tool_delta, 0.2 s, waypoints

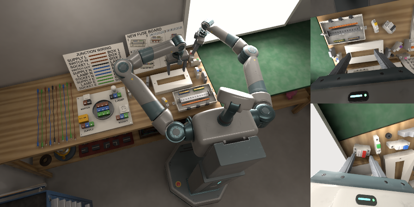R 260 1299 1159, -24 97 3, -18 -1 -98, 56. L 104 1171 859, 1 100 0, -97 1 -24, 92. Base. Camera 1408, -3 88 47, 100 3 0

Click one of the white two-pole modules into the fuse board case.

R494496510501500500500 L480579499499500500500 B500500500
